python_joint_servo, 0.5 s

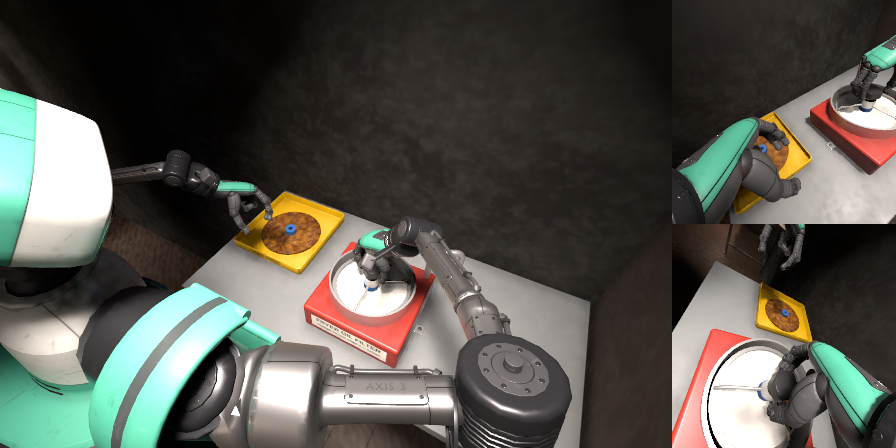R joints 110 70 -121 109 113 -43 -39, 448 -224 159, 0 -1 -100, 45 89 -1, 55, tips 15 12 124, 24 81 125, 6 81 125, -10 40 66, -21 39 60. L joints 54 63 -58 129 61 -57 58, 417 81 206, -11 -40 -91, -97 25 0, 51, tips 15 -14 125, 23 -80 126, 7 -80 125, -10 -40 66, -21 -39 60. Torso joints 324. Base. Camera -40 -416 804, 63 37 -69, 49 -87 -2
right.servo_j([1.915, 1.230, -2.112, 1.903, 1.971, -0.744, -0.679])
right.gripper.move(0.055)
right.move_thumb(0.015, 0.012, 0.124)
right.move_index(0.024, 0.081, 0.125)
right.move_middle(0.006, 0.081, 0.125)
right.move_ring(-0.010, 0.040, 0.066)
right.move_little(-0.021, 0.039, 0.060)
left.servo_j([0.947, 1.096, -1.015, 2.259, 1.058, -0.988, 1.012])
left.gripper.move(0.051)
left.move_thumb(0.015, -0.014, 0.125)
left.move_index(0.023, -0.080, 0.126)
left.move_middle(0.007, -0.080, 0.125)
left.move_ring(-0.010, -0.040, 0.066)
left.move_little(-0.021, -0.039, 0.060)
torso.move(0.324)
base.move(0.000, 0.000, 0.000)

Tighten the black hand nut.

right.servo_j([1.724, 0.904, -1.924, 1.438, 2.321, -1.406, -1.787])
right.move_index(0.024, 0.082, 0.125)
right.move_middle(0.007, 0.082, 0.125)
left.servo_j([0.947, 1.096, -1.016, 2.256, 1.060, -0.987, 1.009])
